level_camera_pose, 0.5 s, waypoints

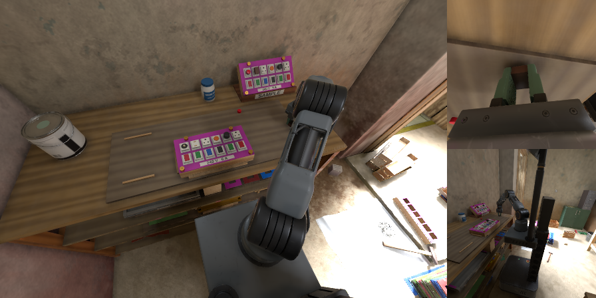R 343 641 608, 0 100 0, 59 0 -81, 22. Base. Camera 677, 0 82 57, 100 0 0
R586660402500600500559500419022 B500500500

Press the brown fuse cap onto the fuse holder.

R556641392500600500581501442000
